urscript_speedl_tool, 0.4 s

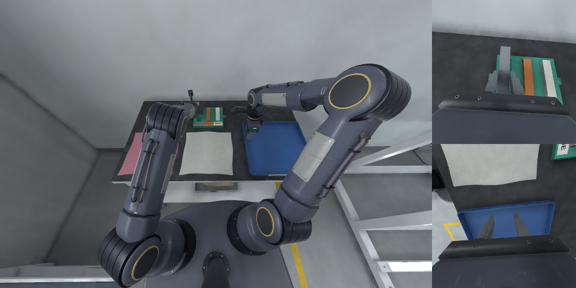R 164 574 453, 0 100 0, 2 0 100, 42. L -125 635 686, 1 70 72, 100 0 -1, 24. Base. Camera 1474, 0 83 56, 100 0 0

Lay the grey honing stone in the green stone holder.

speedl(in_tool([0.000, 0.000, 0.000, 0.00, 0.00, 0.00]), a=5) # right
rq_move(157) # right
speedl(in_tool([-0.037, 0.027, 0.042, 0.02, 0.01, -0.02]), a=5) # left
rq_move(255) # left
set_base([0.000, 0.000, 0.000])
